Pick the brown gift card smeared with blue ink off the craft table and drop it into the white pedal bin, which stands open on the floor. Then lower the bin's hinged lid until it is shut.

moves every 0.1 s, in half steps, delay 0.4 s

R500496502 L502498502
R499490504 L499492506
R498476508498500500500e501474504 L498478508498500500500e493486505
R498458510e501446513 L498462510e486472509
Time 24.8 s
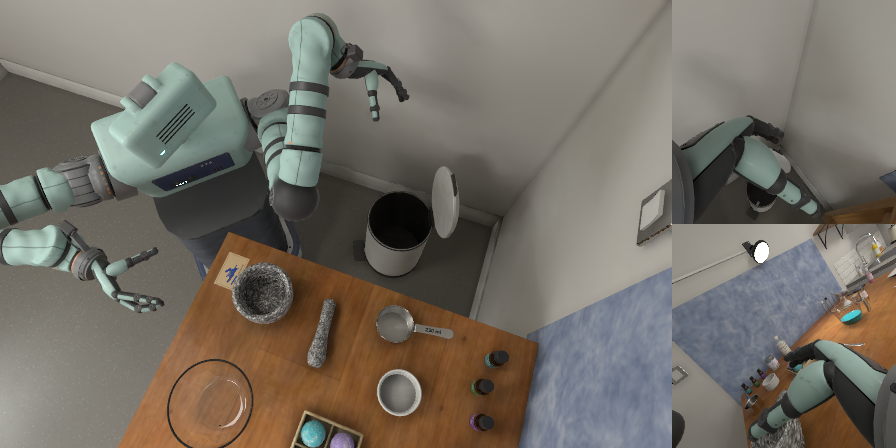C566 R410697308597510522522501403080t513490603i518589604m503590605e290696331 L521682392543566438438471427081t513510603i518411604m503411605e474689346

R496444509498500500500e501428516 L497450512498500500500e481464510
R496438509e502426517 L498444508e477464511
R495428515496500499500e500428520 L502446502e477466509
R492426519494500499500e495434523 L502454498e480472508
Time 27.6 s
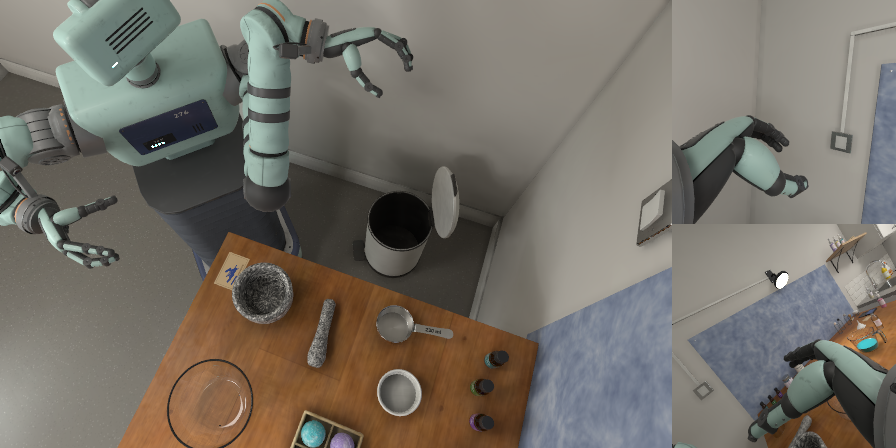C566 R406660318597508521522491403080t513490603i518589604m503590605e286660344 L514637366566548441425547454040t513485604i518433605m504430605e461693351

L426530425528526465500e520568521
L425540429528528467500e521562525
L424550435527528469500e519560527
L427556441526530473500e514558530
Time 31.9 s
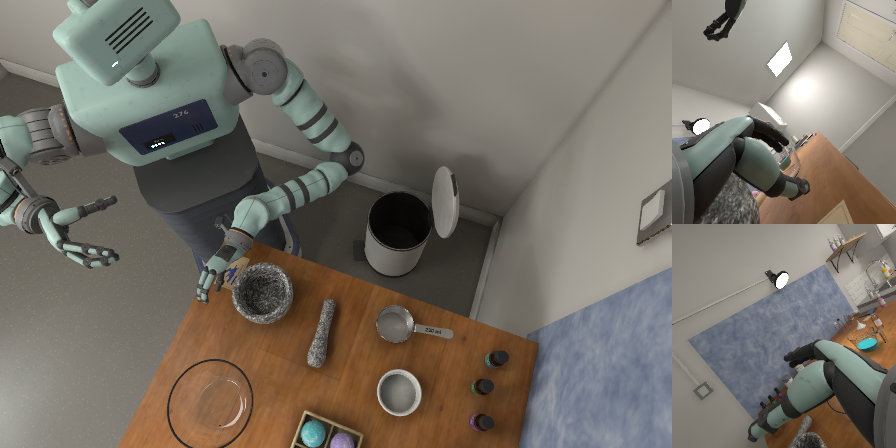C566 R406660318597508521522491403080t513490603i518589604m503590605e286660344 L423742313470564429525577559050t513492605i518430605m504430605e500745403

L499508504
L500508502
L502508502
L502508502
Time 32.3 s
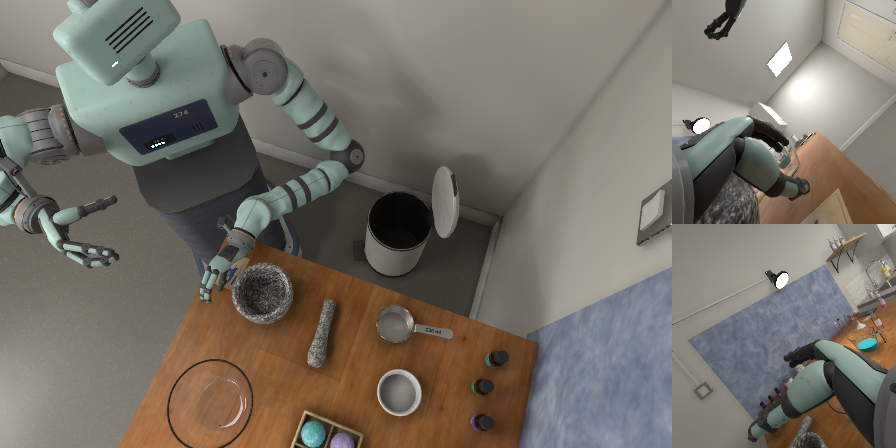C566 R406660318597508521522491403080t513490603i518589604m503590605e286660344 L424744313470564429525577559050t513492605i518430605m504430605e499746404

L500508502
L500508502
L500510502
L500496500t500505500
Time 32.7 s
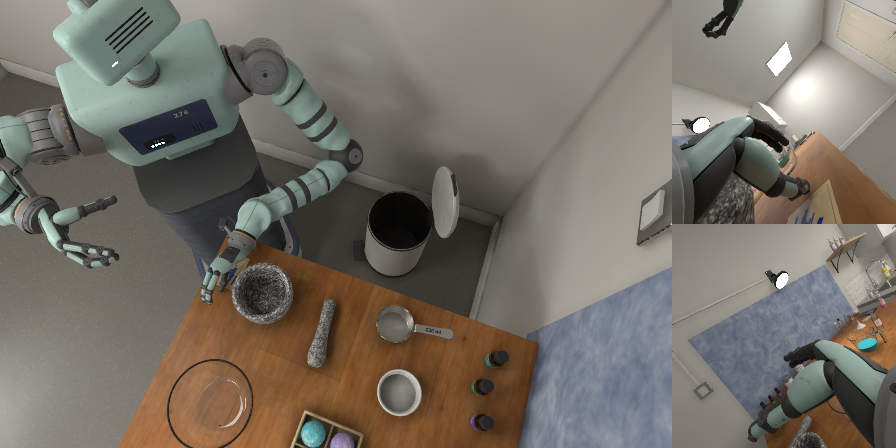C566 R406660318597508521522491403080t513490603i518589604m503590605e286660344 L424747313470564429525577559049t513491605i518430605m504430605e498748406

L500492498t500508500
Lt500507500
Lt500506500
Lt500506500
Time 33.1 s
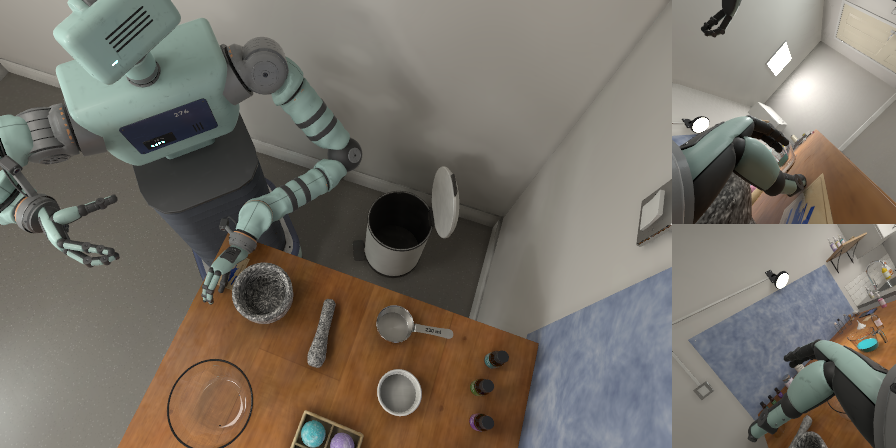C566 R406660318597508521522491403080t513490603i518589604m503590605e286660344 L424747314470564429525577559045t513488604i518430605m504430605e498748406

hold
L501500504t500507500
L504506511
L506508518
L509504523t500510500
L511502525t499512500
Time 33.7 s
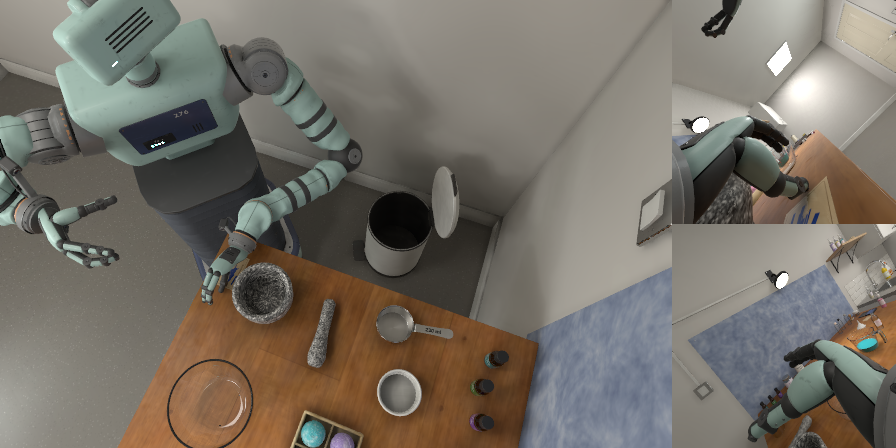C566 R406660318597508521522491403080t513490603i518589604m503590605e286660344 L424747313470564429525577559048t513490604i518430605m504430605e498748406

L509502524t499514500
L509502523t499515500
L509502524t499516499
L511502525t499517499
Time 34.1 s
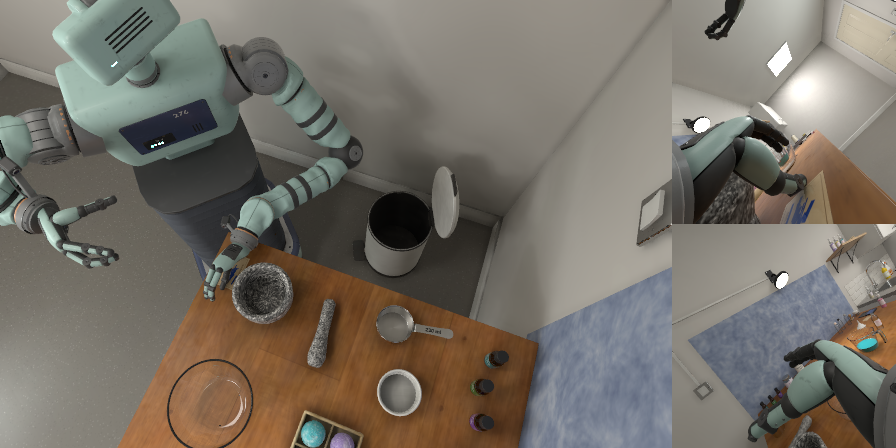C566 R406660318597508521522491403080t513490603i518589604m503590605e286660344 L425748317470564429525577559044t513487604i518430605m504430605e499749410

L511502525t500518499
L511502525t500519499
L511502525
L509504523t499519498
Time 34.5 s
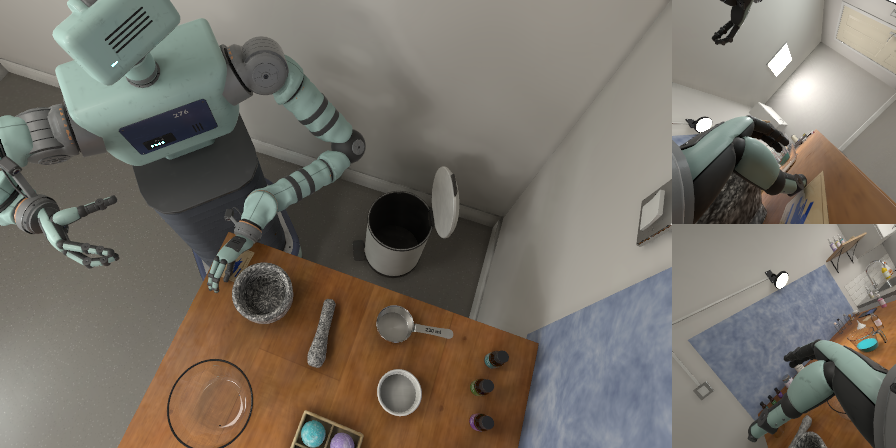C566 R406660318597508521522491403080t513490603i518589604m503590605e286660344 L427748322470564429525577559045t513487604i518430605m504430605e501749415

L509504524t499520498
L511504525t499520498
L509504523
L507506516t500519498
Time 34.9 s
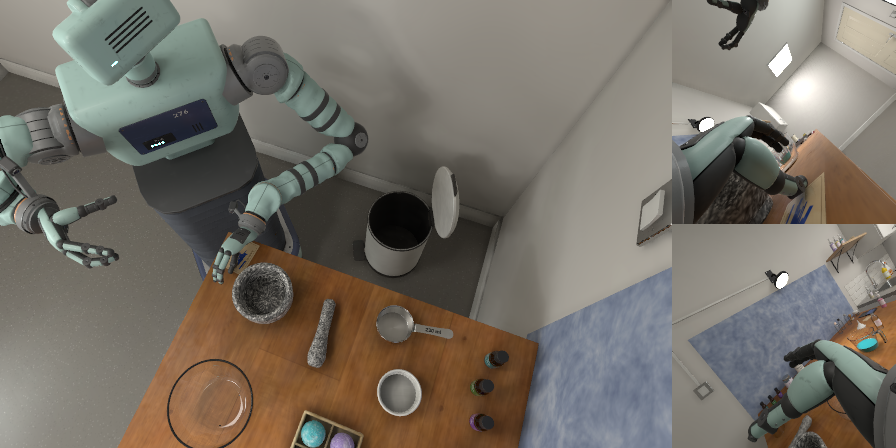C566 R406660318597508521522491403080t513490603i518589604m503590605e286660344 L429747326470564429525577559046t513489604i518430605m504430605e503748420

L504504509
L503504505
Lt500518497
hold
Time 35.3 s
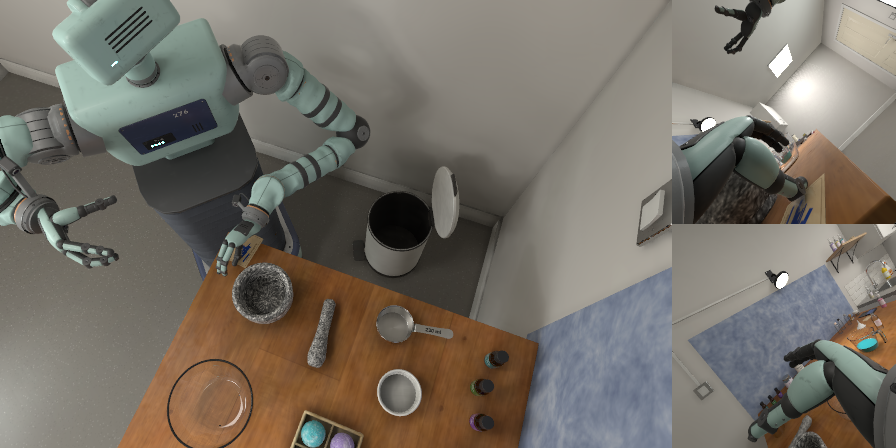C566 R406660318597508521522491403080t513490603i518589604m503590605e286660344 L430747331470564429525577559047t513489604i518430605m504430605e504748425

Lt501517497
Lt501515498
L503504507
L506504511
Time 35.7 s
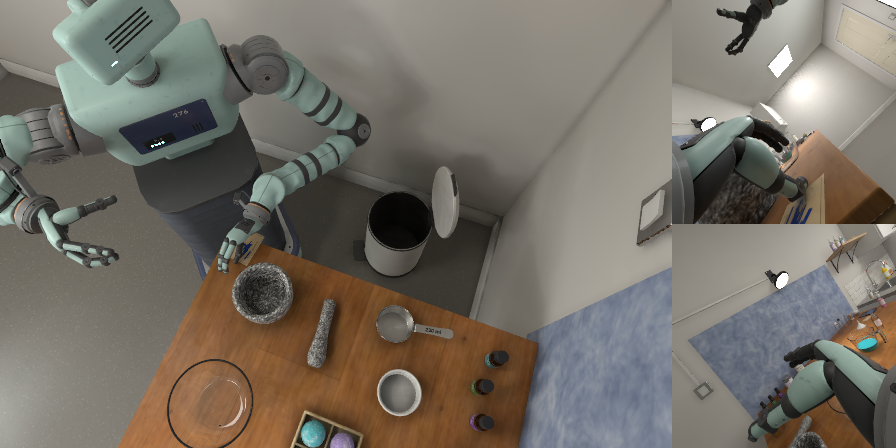C566 R406660318597508521522491403080t513490603i518589604m503590605e287660344 L431747331470564429525577559047t513489603i518430605m504430605e504747425

L504502511t500507501i500505500m500505500
L500500500t499498502i500510500m500511500
L499494494500502500500t499496502i500512500m500512500
L499484496498502502500t499495501i500505500m500505500
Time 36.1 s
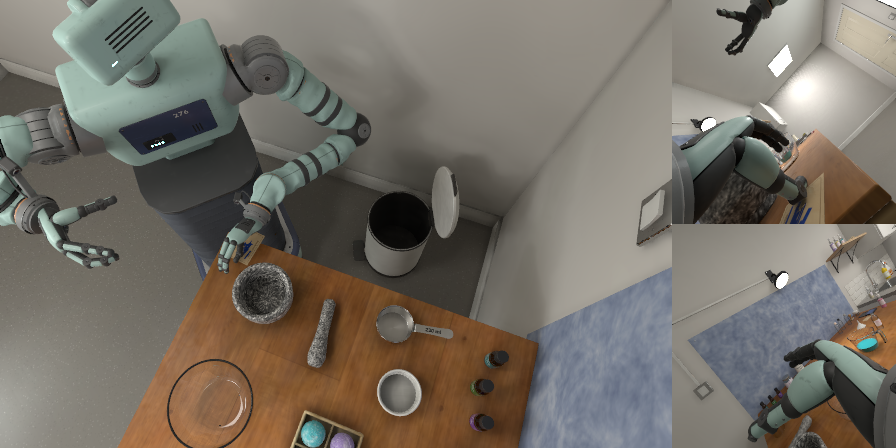C566 R406660318597508521522491403080t513490603i518589604m503590605e287660344 L431748332470564429525577559047t514490602i518430605m504430605e505747426

L505478507495504505500t500494500i500505500m500505500e509490504
L513478523490508508500t500492500
L522480542486510507500t500499500i500504499m500502500
L532484558486510507500i500501500m500501500
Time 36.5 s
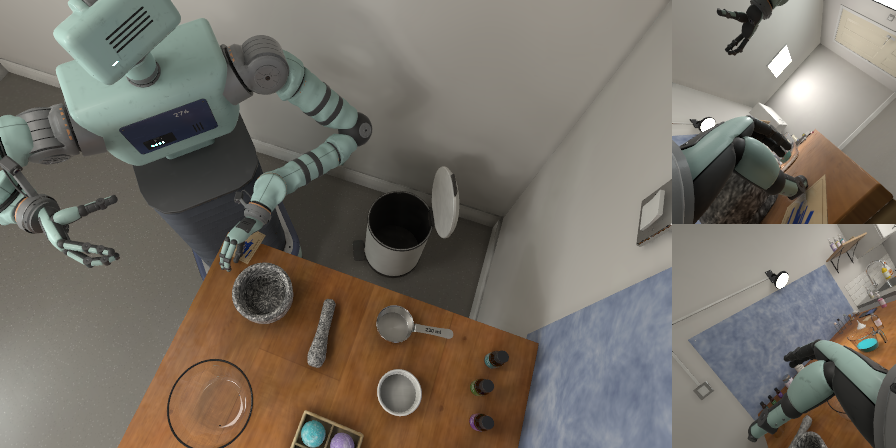C566 R406660318597508521522491403080t513490603i518589604m503590605e287660344 L431746332469564429525577558033t513486604i518440606m504441605e505747425

L536490569486510509500t500497500
L535498575485512511500t500495499i500503499m500502499
L533506577483514513500t500499500i500501500m500501500
L531512574481514512500t500499500
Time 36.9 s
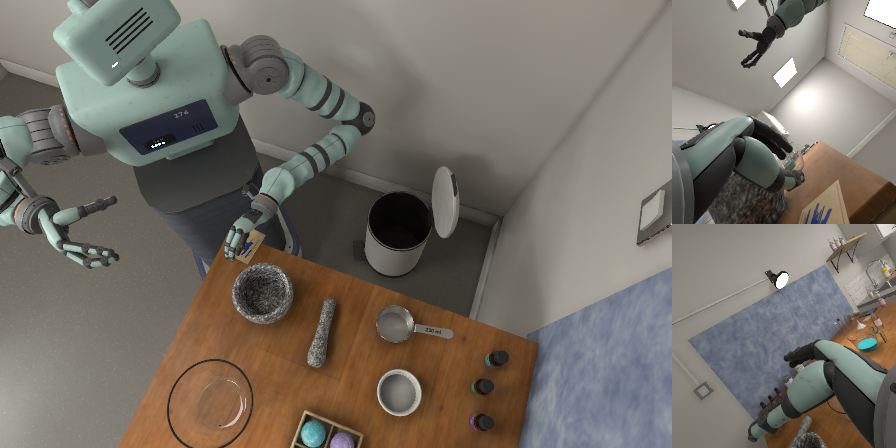C566 R406660318597508521522491403080t513490603i518589604m503590605e286660344 L436742340461556427525583550026t513482604i518444605m504443605e507744438

L527526563479516514500t500495500i500503500m500501500
L519546543476518517500t500500501i500499500m500499500
L510554519476518517500t500499500
L501546494476518515500t500501500
